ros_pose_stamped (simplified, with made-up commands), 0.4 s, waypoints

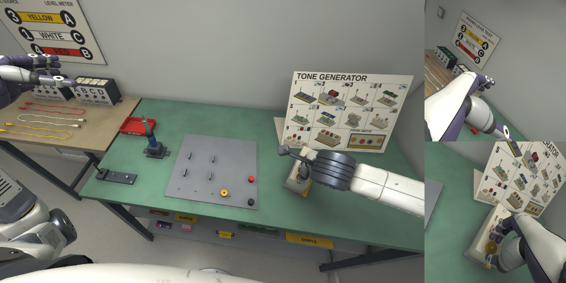R 461 -233 931, 0 0 -100, 92 -40 0, 26, tips 14 25 124, 24 66 125, 6 67 126, -10 43 56, -22 42 51. L 443 401 1247, 76 -56 -33, -61 -79 -6, 96, tips 15 12 123, 21 -106 124, 4 -106 125, -13 -107 122, -28 -104 102. Base. Camera 127 13 1447, 64 10 -76, 15 -99 0
right_pose: {position: {x: 0.4608, y: -0.2329, z: 0.9306}, orientation: {x: 0.838, y: 0.546, z: 0.002, w: 0.001}}
right_gripper: {position: 0.0263}
right_thumb: {thumb_x: 0.0143, thumb_y: 0.0253, thumb_z: 0.1242}
right_index: {index_x: 0.0237, index_y: 0.0664, index_z: 0.1249}
right_middle: {middle_x: 0.0056, middle_y: 0.0668, middle_z: 0.1255}
right_ring: {ring_x: -0.0102, ring_y: 0.0425, ring_z: 0.0562}
right_little: {little_x: -0.0219, little_y: 0.0418, little_z: 0.0511}
left_pose: {position: {x: 0.4428, y: 0.4007, z: 1.2468}, orientation: {x: 0.767, y: -0.279, z: 0.555, w: 0.161}}
left_gripper: {position: 0.0960}
left_thumb: {thumb_x: 0.0150, thumb_y: 0.0120, thumb_z: 0.1231}
left_index: {index_x: 0.0211, index_y: -0.1056, index_z: 0.1242}
left_middle: {middle_x: 0.0040, middle_y: -0.1062, middle_z: 0.1253}
left_ring: {ring_x: -0.0126, ring_y: -0.1069, ring_z: 0.1215}
left_little: {little_x: -0.0282, little_y: -0.1044, little_z: 0.1022}
base: {forward: 0.0000, left: 0.0000, turn_left: 0.000}

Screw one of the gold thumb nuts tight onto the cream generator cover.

right_pose: {position: {x: 0.4602, y: -0.2328, z: 0.9296}, orientation: {x: 0.590, y: 0.808, z: -0.002, w: 0.000}}
right_gripper: {position: 0.0337}
right_thumb: {thumb_x: 0.0147, thumb_y: 0.0226, thumb_z: 0.1247}
right_index: {index_x: 0.0236, index_y: 0.0709, index_z: 0.1250}
right_middle: {middle_x: 0.0056, middle_y: 0.0713, middle_z: 0.1255}
right_ring: {ring_x: -0.0101, ring_y: 0.0401, ring_z: 0.0651}
right_little: {little_x: -0.0215, little_y: 0.0403, little_z: 0.0563}
left_pose: {position: {x: 0.4426, y: 0.4001, z: 1.2471}, orientation: {x: 0.767, y: -0.279, z: 0.555, w: 0.161}}
base: {forward: 0.0000, left: 0.0001, turn_left: 0.000}
